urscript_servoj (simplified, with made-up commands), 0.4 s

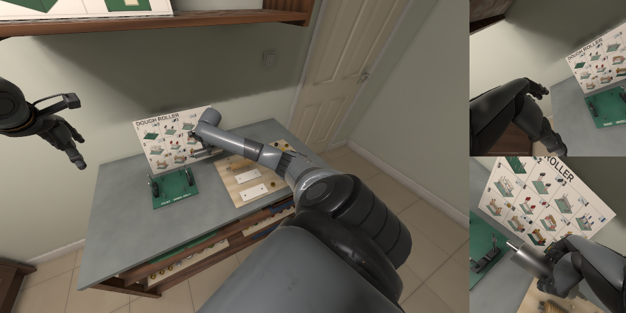R joints 30 46 -27 87 36 -78 43, 642 -340 164, -19 6 -98, 94 -29 -20, 37, tips 16 20 123, 26 73 125, 6 73 124, -14 43 57. L joints 92 57 -67 92 -107 79 -124, 605 57 430, 0 0 -100, -100 0 0, 96, tips 17 13 122, 29 -106 123, 6 -107 125, -18 -107 121. Torso joints 756. Base. Head -41 45. Camera 112 -54 713, 53 -46 -71, -66 -75 0
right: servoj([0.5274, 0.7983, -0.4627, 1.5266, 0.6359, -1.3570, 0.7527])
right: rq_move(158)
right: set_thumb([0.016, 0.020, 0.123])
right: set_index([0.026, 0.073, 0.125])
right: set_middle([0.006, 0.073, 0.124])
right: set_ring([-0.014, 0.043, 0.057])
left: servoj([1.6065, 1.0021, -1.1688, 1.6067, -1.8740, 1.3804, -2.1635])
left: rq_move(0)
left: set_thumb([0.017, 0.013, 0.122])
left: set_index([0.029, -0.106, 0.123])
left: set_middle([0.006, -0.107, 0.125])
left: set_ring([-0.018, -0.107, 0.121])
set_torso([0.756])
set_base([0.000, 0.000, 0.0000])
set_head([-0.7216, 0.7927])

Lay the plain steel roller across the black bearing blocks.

right: servoj([0.6993, 0.6199, -0.5954, 1.4891, 0.5492, -1.4785, 0.9166])
right: rq_move(195)
right: set_thumb([0.019, 0.042, 0.118])
right: set_index([0.025, 0.061, 0.123])
right: set_middle([0.006, 0.062, 0.121])
right: set_ring([-0.013, 0.043, 0.056])
left: servoj([1.6064, 1.0056, -1.1677, 1.6118, -1.8734, 1.3807, -2.1615])
set_base([0.000, 0.000, -0.0003])
set_head([-0.7190, 0.7933])
